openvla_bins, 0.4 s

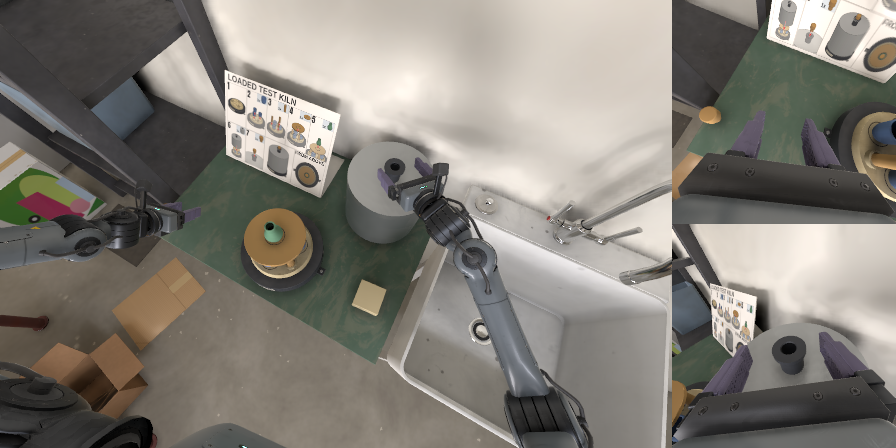R 164 -139 692, -31 -69 66, 95 -30 14, 94. L -437 -42 794, 19 -26 95, 96 26 -12, 52. Base. Head 20 66. Camera 860, 0 -41 -91

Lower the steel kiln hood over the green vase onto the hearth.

128 128 128 128 128 128 255 64 119 167 132 105 78 141 128 128 128 128 128
